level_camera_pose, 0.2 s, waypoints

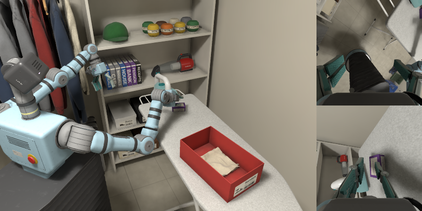R 95 669 1156, 46 54 70, -4 80 -60, 30. L -318 617 1230, 28 94 -21, 80 -35 -48, 120. Camera 1624, -1 52 86, 100 3 0
R524667539546554570496580440030 L420654557528594479580465452120

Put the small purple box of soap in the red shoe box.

R524666540534563570498574433039
